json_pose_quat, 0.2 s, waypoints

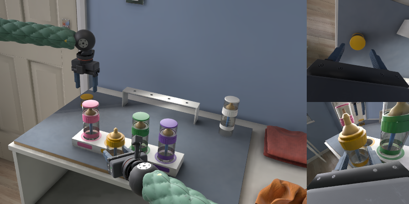R 573 1 74, 27 94 -22, 96 -27 0, 54. L 742 418 105, 0 0 -100, 40 -92 0, 75. Base. Camera 64 -633 675, 65 61 -45, 71 -70 6
{"right": {"position": [0.573, 0.001, 0.074], "rotation": [0.377, -0.624, -0.471, -0.497], "gripper": 0.054}, "left": {"position": [0.742, 0.418, 0.105], "rotation": [0.002, 0.979, 0.205, -0.001], "gripper": 0.075}, "base": [0.000, 0.000, 0.000]}

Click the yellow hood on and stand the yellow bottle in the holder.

{"right": {"position": [0.573, 0.000, 0.074], "rotation": [0.379, -0.623, -0.468, -0.499], "gripper": 0.045}, "left": {"position": [0.745, 0.421, 0.086], "rotation": [0.001, 0.978, 0.210, 0.000]}}
